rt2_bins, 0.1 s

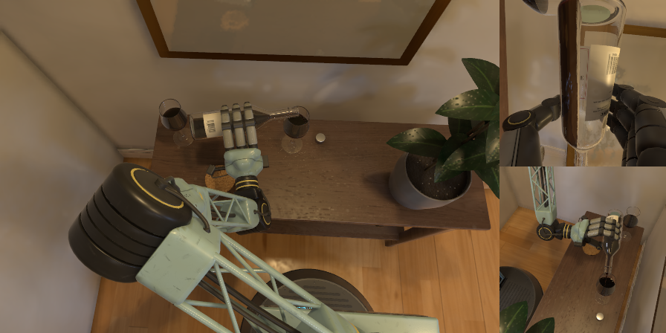R 650 315 995, 98 19 1, -2 3 100, 63, tips 0 -41 175, 30 45 178, 0 45 178, -30 45 178. Camera 207 236 1858, 33 4 -94, 6 -100 -2

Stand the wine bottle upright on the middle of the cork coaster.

0 128 128 122 114 124 128 175 128 128 128 128 128 128 128 128 128 128 128 128
